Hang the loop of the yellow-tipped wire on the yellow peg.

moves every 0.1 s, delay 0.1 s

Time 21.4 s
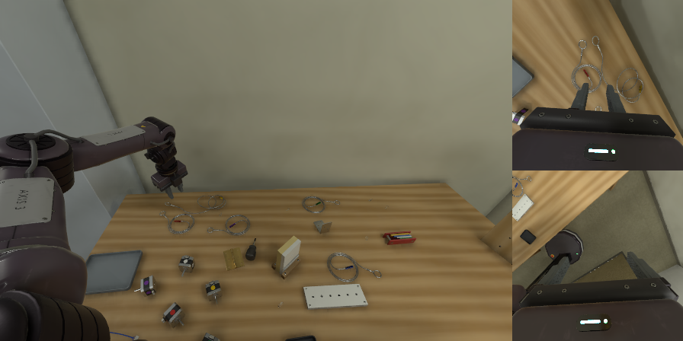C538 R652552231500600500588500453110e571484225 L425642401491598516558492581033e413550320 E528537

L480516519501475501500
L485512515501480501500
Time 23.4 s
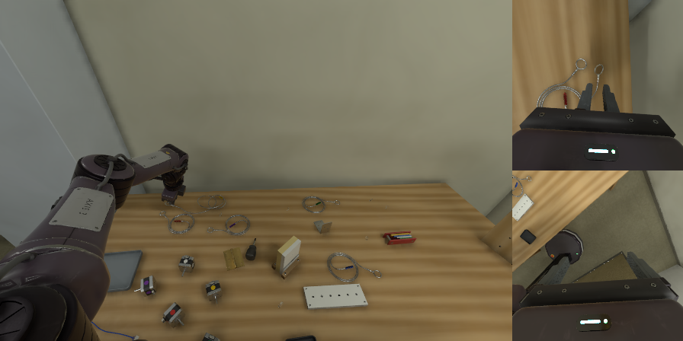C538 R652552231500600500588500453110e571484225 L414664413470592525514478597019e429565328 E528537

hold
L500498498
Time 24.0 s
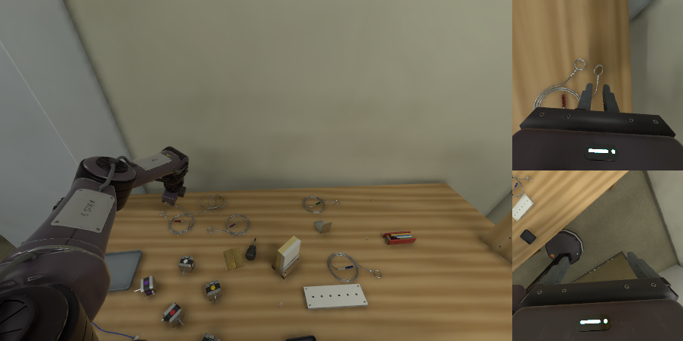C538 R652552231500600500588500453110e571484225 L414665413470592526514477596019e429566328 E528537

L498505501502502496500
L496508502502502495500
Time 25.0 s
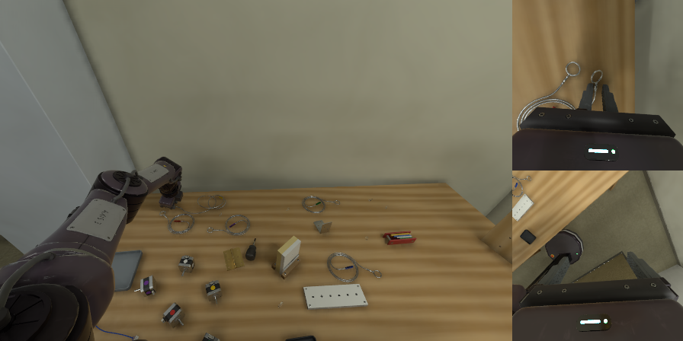C538 R652552231500600500588500453110e571484225 L411674417481593531516472595016e432575328 E528537

L500498498500500500484
hold
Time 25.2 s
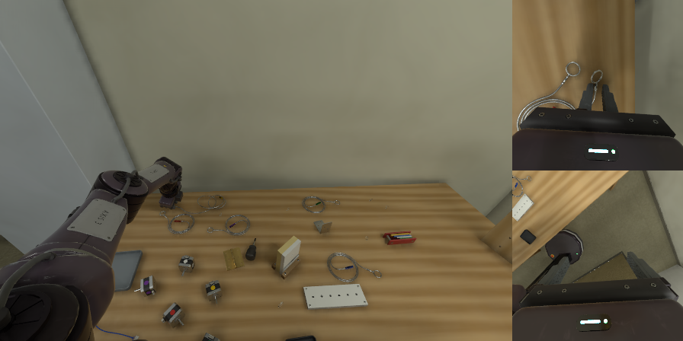C538 R652552231500600500588500453110e571484225 L411674417481593531516472595016e433575328 E528537

hold
hold
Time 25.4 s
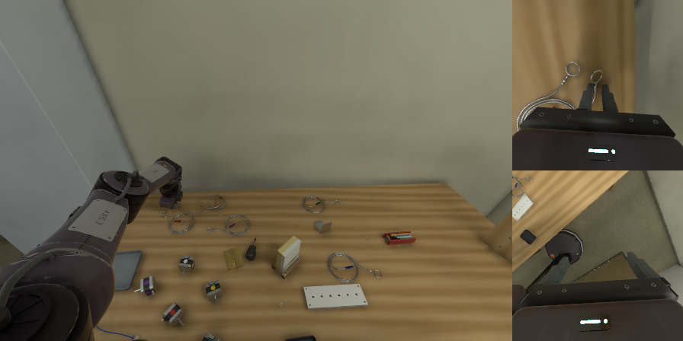C538 R652552231500600500588500453110e571484225 L411674417481593531516472595016e433575328 E528537

hold
hold
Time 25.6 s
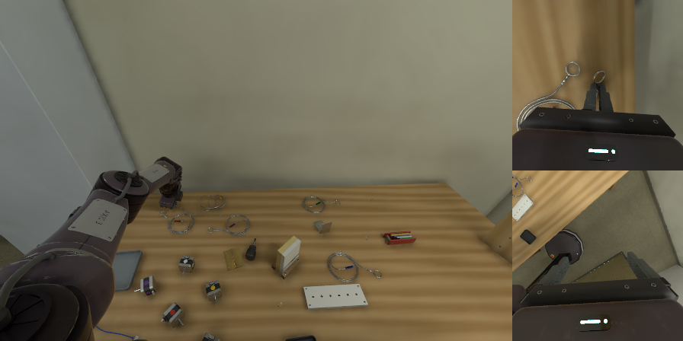C538 R652552231500600500588500453110e570484225 L411674417481593531516472595004e433575328 E528537

L501496497
L502487497
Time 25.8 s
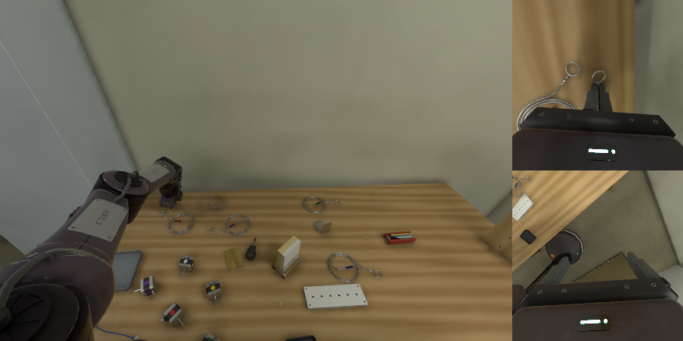C538 R652552231500600500588500453110e571484225 L411674417481593531516472595003e433575328 E528537

L503476497
L506464496
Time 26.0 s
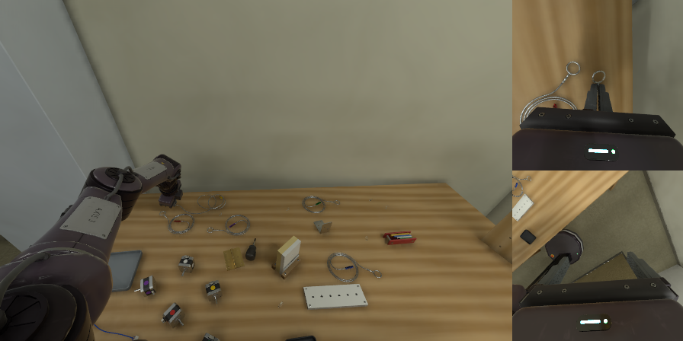C538 R652552231500600500588500453110e570484225 L412670416480593531516472595003e430572327 E528537

L510455495500501501500e480468495
L514452495500502501500e485470497
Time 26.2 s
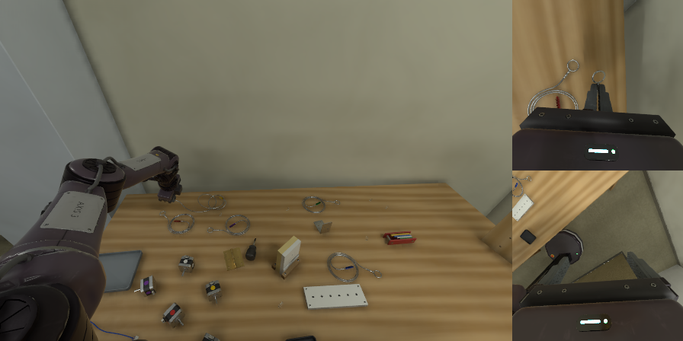C538 R652552231500600500588500453110e571484225 L413661416480593531516472595003e425566326 E528537

L516454494500502501500
L518455494499503501500
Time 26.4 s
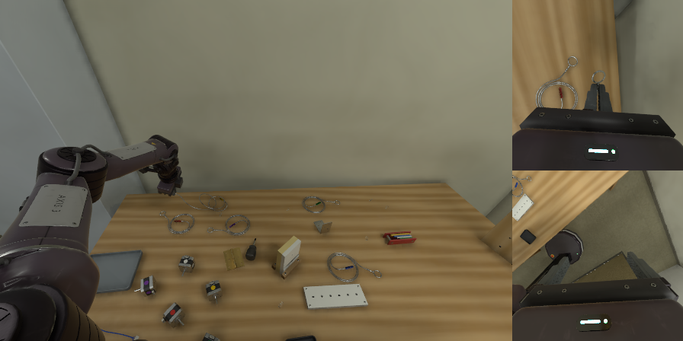C538 R652552231500600500588500453110e571484225 L417651415480593532518472594003e420559325 E528537

L519456495499504502500
L521456495500505503500
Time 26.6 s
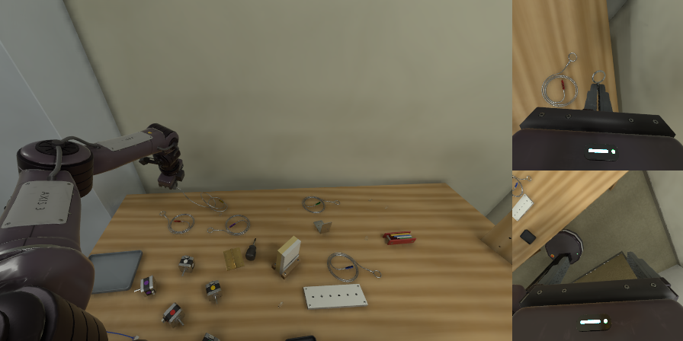C538 R652552231500600500588500453110e571484225 L421641414480593532521472594003e417555323 E528537

L522456495500507504500
L523457495500509505500
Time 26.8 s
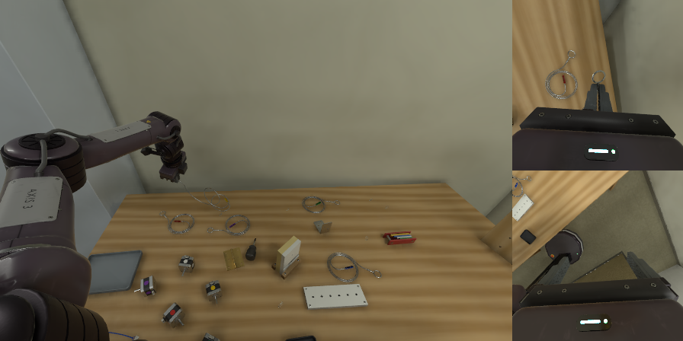C538 R652552231500600500588500453110e571484225 L424634413479592533524472593003e416551322 E528537

L524458494500510505500
L525458494501511505500e505483501
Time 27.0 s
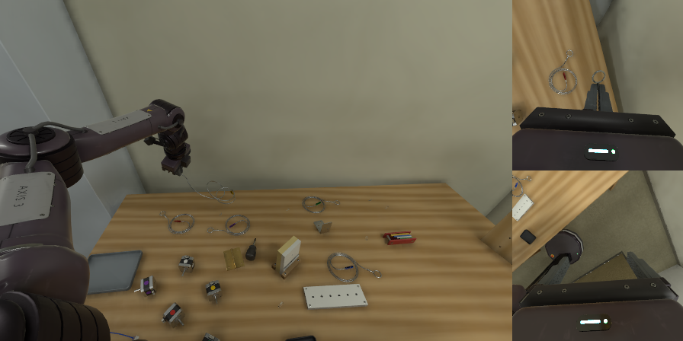C538 R652552231500600500588500453110e571484225 L430622412478591535534474590003e415548322 E528537

L524458494501512506500
L523457493501512506500
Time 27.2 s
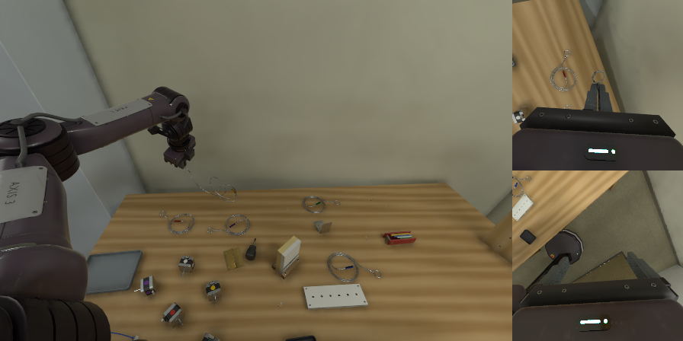C538 R652552231500600500588500453110e571484225 L436613411477590537543475587003e415544321 E528537

L523458491502513506500e504483499
L520460489503514507500e501479495
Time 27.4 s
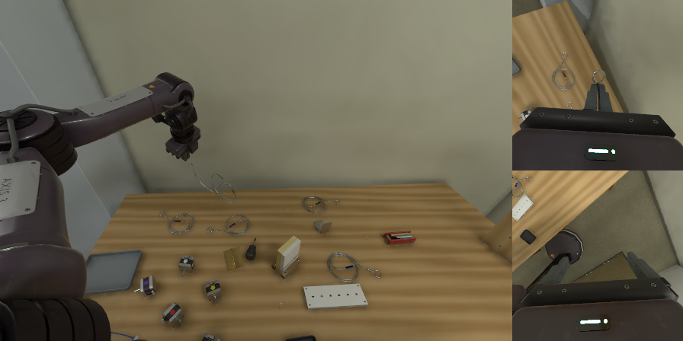C538 R652552231500600500588500453110e570484225 L440606410477589540550476583003e416540321 E528537

L517460487503515507500e499479493
L516461486503515506500e497482492
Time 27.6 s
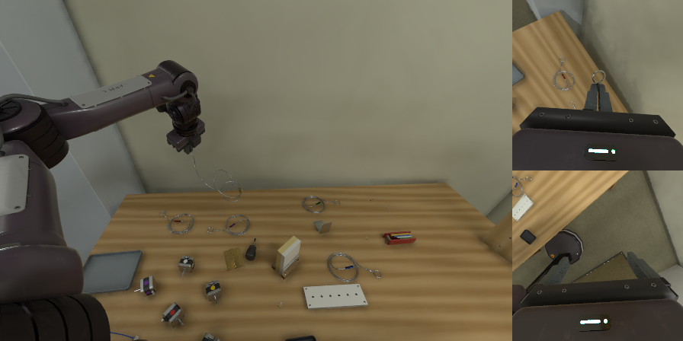C538 R652552231500600500588500453110e570484225 L445595407477586546563477575003e415536319 E528537

L516463486503514506500e498482491
L515466487503513506500e499482491
